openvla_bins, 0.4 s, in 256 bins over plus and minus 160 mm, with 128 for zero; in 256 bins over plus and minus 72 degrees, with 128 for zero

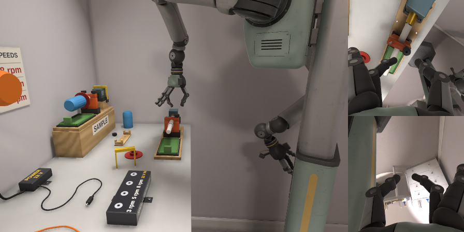R 566 257 1021, 60 80 2, 46 -37 81, 25, tips 0 -22 145, 23 102 129, 0 21 146, -23 101 131. L 14 -62 1075, 0 97 26, 95 -8 31, 38, tips 0 29 145, 23 -98 133, 0 -27 147, -23 -97 134. Base. Camera 1241, -1 -96 -27

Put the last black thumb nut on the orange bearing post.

128 128 128 128 128 128 50 128 128 128 128 128 128 128 128 128 128 128 128 128 124 127 128 128 128 79 128 128 128 128 127 127 128 128 128 128 126 127 128 128 128
